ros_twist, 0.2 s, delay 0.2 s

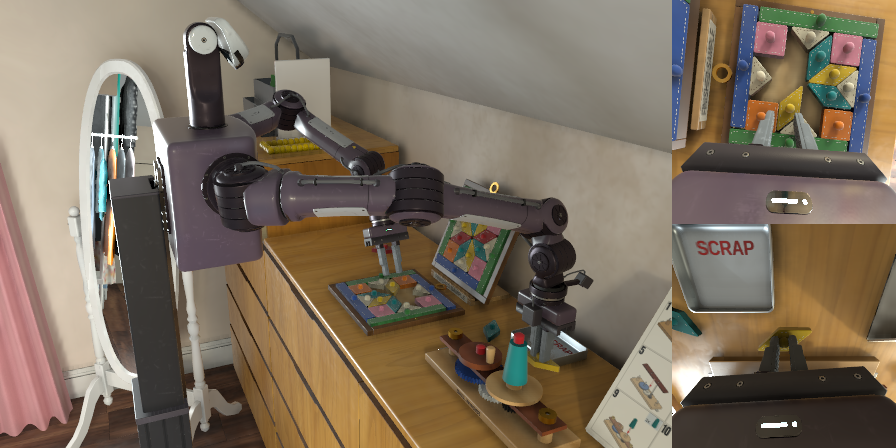R 611 -413 1093, 0 0 -100, 9 -100 0, 13. L 518 68 1087, 2 -41 -91, -100 -4 0, 28. Base. Camera -130 -1228 1759, 33 88 -35, 93 -36 -2

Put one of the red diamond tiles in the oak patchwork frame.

right_twist: {linear: {x: -0.045, y: 0.232, z: -0.004}, angular: {x: -0.01, y: 0.04, z: 0.47}}
right_gripper: {position: 0.000}
left_twist: {linear: {x: 0.098, y: 0.222, z: -0.004}, angular: {x: 0.20, y: 0.09, z: 0.83}}
left_gripper: {position: 0.028}
cmd_vel: {linear: {x: 0.000, y: 0.000}, angular: {z: 0.00}}
